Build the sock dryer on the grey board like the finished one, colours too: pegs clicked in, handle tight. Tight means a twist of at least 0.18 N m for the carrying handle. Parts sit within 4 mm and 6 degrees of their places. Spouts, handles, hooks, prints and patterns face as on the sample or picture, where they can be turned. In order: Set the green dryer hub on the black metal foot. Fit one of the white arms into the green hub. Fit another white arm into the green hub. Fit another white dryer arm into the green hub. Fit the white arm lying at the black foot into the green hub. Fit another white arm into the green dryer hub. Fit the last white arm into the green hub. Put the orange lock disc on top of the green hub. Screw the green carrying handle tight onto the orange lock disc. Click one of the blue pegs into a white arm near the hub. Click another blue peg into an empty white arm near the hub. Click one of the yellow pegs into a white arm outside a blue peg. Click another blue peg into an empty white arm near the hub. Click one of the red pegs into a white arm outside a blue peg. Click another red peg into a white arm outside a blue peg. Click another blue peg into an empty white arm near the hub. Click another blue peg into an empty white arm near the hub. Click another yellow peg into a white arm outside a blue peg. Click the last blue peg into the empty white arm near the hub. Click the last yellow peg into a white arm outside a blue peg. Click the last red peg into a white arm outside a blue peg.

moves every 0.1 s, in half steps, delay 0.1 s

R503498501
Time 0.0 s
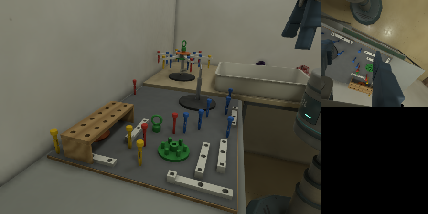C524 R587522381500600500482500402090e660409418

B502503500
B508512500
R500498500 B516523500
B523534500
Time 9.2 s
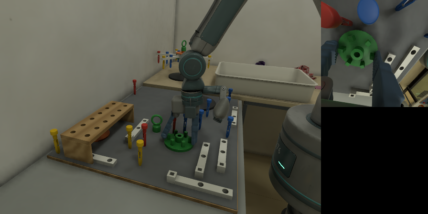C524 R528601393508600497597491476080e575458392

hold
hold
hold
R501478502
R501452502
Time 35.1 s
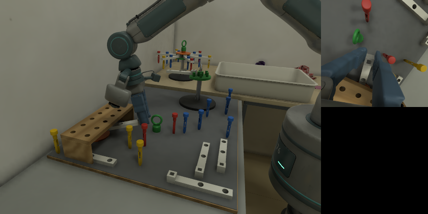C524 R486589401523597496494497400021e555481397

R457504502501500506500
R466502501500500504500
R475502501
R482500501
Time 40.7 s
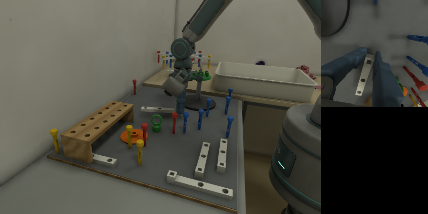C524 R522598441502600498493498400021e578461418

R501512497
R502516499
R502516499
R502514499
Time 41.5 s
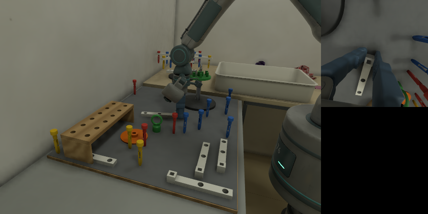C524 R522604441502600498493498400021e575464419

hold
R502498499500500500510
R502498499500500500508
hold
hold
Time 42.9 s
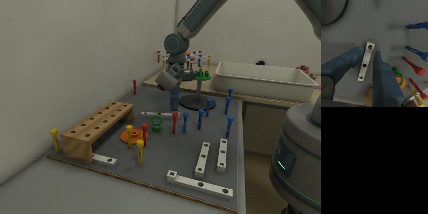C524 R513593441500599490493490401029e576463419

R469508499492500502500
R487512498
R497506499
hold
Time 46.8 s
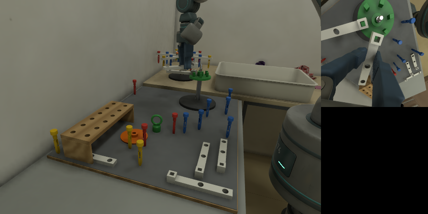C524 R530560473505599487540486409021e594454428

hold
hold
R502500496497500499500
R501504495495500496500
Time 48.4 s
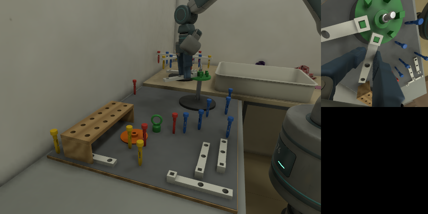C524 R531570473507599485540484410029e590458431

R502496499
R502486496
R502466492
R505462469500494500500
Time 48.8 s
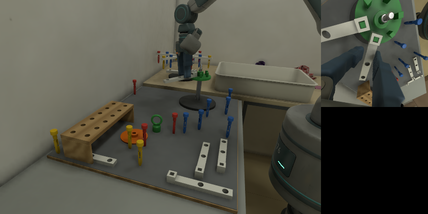C524 R531566473507599485540483410029e591457430

R508476438500484500500
R511498408500478500500
R513516391501474502500
R513528384501472502500
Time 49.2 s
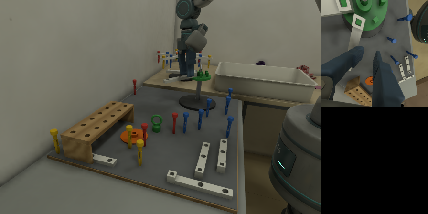C524 R533566455509599487553484417029e594450419

R512530382500470500500
R513530384500470500500
R513532384498472501500
R513532384498472501500
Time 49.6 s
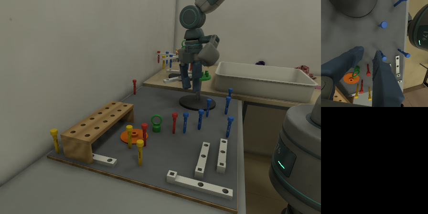C524 R535573430511599490570485431029e595447408

R513532384498472501500
R513532384498472501500
R511534385498472501500
R512538386498472501500
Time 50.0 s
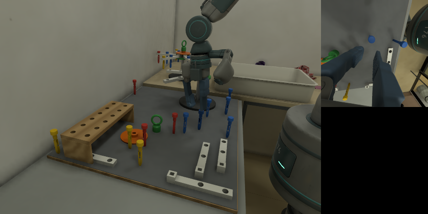C524 R538581404513599493584486448029e592446398

R512542389498472501500
R509540400498476501500
R509538416498480501500
R507534440497486502500
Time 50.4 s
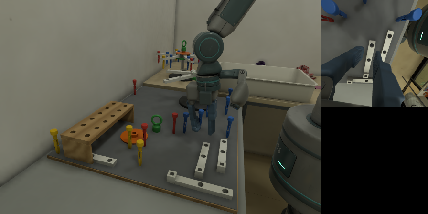C524 R540590383513599496592486464029e587449387

R505532465498492501500
R501522486498496501500
R500510496
hold
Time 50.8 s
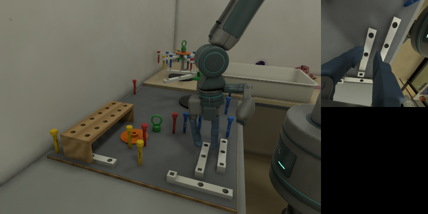C524 R540595378513599496594486469029e584452385

hold
hold
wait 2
R502498503
hold
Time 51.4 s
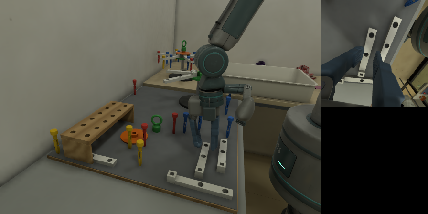C524 R540595378513599496594486468029e584452385

hold
hold
R497506499
R495518499
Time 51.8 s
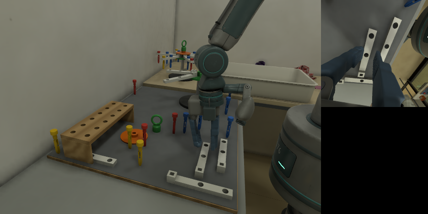C524 R540596378513599496594486468029e583452385

R497532499
R501538502
R501530502
R498518501
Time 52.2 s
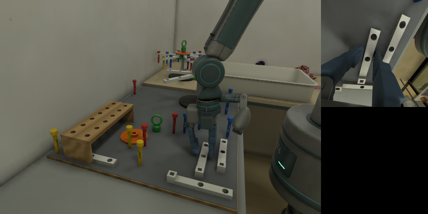C524 R539604378513599496594486468029e577456384

R498508501
hold
R503500501
hold
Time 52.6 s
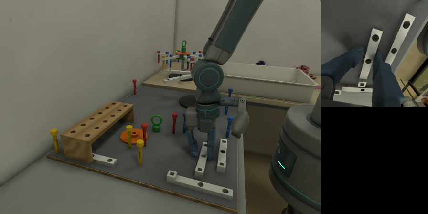C524 R539605378513599496594487468028e576457384

R503500501499500498481
hold
hold
hold
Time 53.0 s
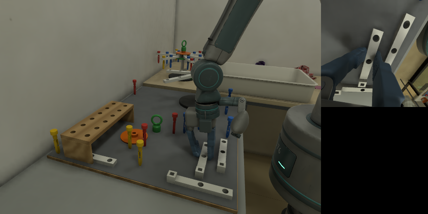C524 R539605378513599495594486468021e576457385

hold
hold
R505480509500504500500
R508460518500510500500
R516448539500524500500
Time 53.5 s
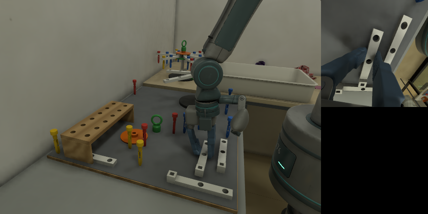C524 R539601380513599495593486465021e579455386

R526448561500538500500
R534448582500552500500
R537446594502560499500
R537446599502562499500
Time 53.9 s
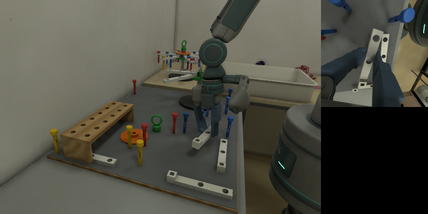C524 R546590396510599490574486434021e592447396

R540448600502562499500
R540448600502564499500
R538448601502564499500
R538448601503564498500
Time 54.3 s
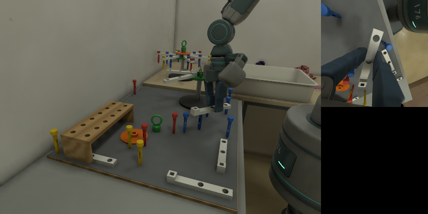C524 R554578418504599486535485408021e606441404

R538450601503564498500
R539450602502564499500
R537450603502564499500
R538452601501562497500
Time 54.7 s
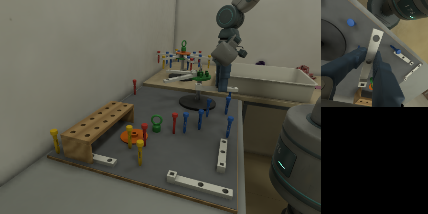C524 R562568441498599485488485402021e617438407

R536454597501560497500
R531460586503554498500
R527472570503546498500
R518490547502532499500
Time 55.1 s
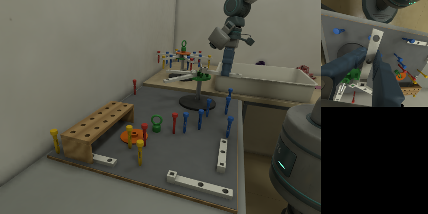C524 R569560459493599487449485415021e622438410

R510506529502518499500
R505506513502508499500
hold
hold
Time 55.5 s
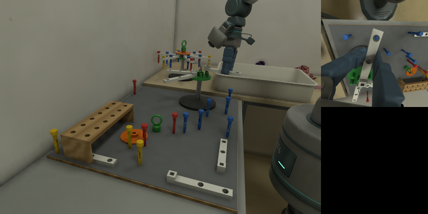C524 R570561464492599488442486420021e622438413

R501498497
hold
hold
R502498496
R501498495
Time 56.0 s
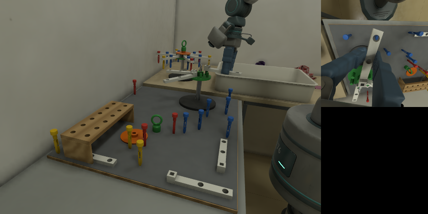C524 R570561464492599488442486420021e622439413

hold
hold
hold
R504500500499500503500
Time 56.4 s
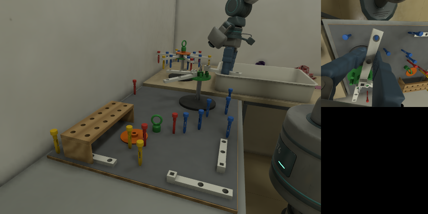C524 R570561463492599488442486420021e622438413

R506504503498500504500
R504504502
R502504499
R501506497
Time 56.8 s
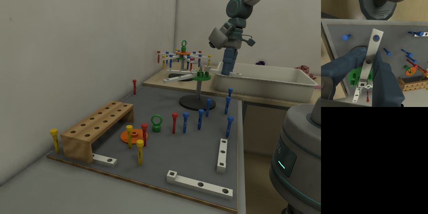C524 R570563464491599487442484420021e622439414

R502510496
R502518499
R502524499
R502524499
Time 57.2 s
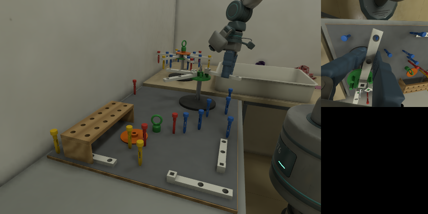C524 R571567464490599487443484420021e620440416

R499518498
R499508498499500498500
hold
hold
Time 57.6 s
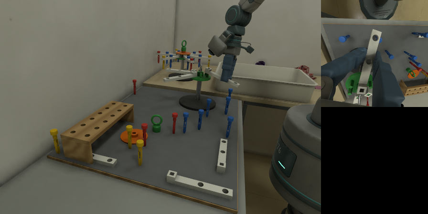C524 R571569464491599487443484420021e619440417

R502498499500500500510
R502498499500500500508
hold
hold
R501494497
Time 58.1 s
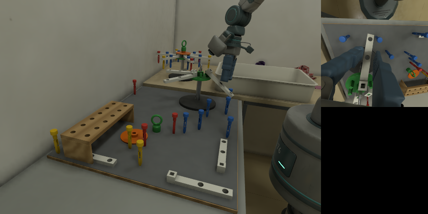C524 R571569464491599487443484420029e619440417

R496476493
R489460485
R468466465500496500500
R442484444500494500500
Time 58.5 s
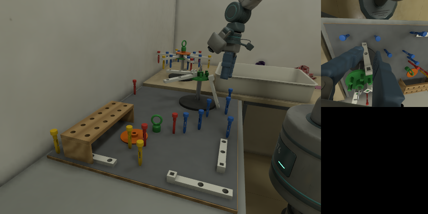C524 R568564462491599487443484419029e620439413

R421500428500494500500
R410508418500492500500
R408510414500492500500
R407512413499492503500
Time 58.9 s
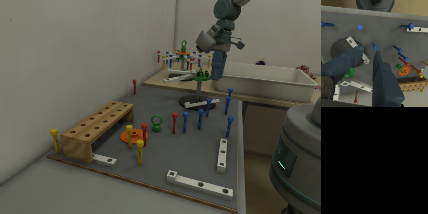C524 R551565446493599487447486416029e612440410

R406512414499492503500
R406514414498492501500
R406512414498492501500
R406512414499492503500
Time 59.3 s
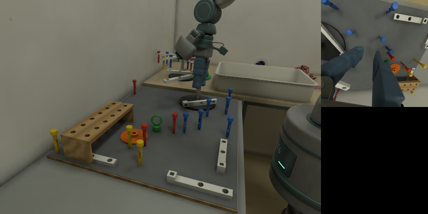C524 R530568428494599487452486413029e600444406

R406512414499492503500
R407514415499492503500
R407514415499492503500
R406512414499492503500
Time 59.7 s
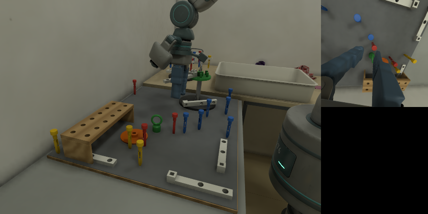C524 R509571409495599487458486410029e586451400

R406512414498492501500
R405514416498494501500
R405514416499494503500
R405512416499492503500
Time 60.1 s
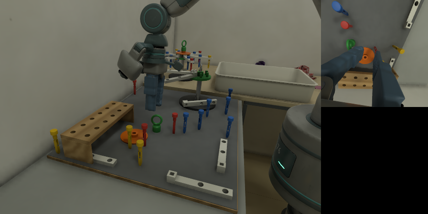C524 R489574390496599487463487408029e571462393

R408512417499492503500
R410514421499492503500
R422514430498494501500
R438516446498494501500
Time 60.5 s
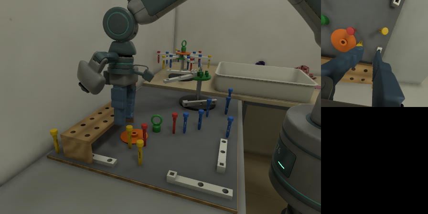C524 R469577372496599488468487406029e557477384

R459520466
R477522481
R490514494
hold
